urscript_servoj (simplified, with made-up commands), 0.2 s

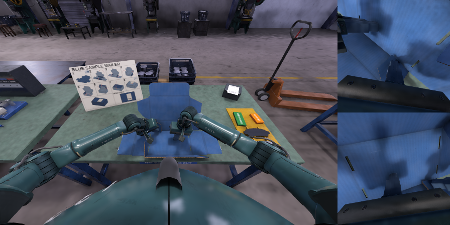R joints 43 20 -62 84 -125 80 -131, 455 -38 15, 0 26 -97, -4 97 25, 0. L joints 38 34 -62 98 -137 54 -109, 495 72 41, 41 -41 -82, -16 85 -50, 0. Torso joints 476. Base. Head 0 46. Camera 108 0 585, 70 0 -72, 0 -100 0
right: servoj([0.7563, 0.3518, -1.0869, 1.4654, -2.1738, 1.3912, -2.2825])
right: rq_move(255)
left: servoj([0.6643, 0.6004, -1.0897, 1.7134, -2.3939, 0.9491, -1.9010])
left: rq_move(255)
set_torso([0.476])
set_base([0.000, 0.000, 0.0000])
set_head([0.0013, 0.8016])

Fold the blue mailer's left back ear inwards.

right: servoj([0.7442, 0.3443, -1.0969, 1.4354, -2.1803, 1.3740, -2.2937])
left: servoj([0.6832, 0.5744, -1.0921, 1.6589, -2.3729, 0.9363, -1.9280])
set_torso([0.475])
set_base([0.000, 0.000, 0.0002])
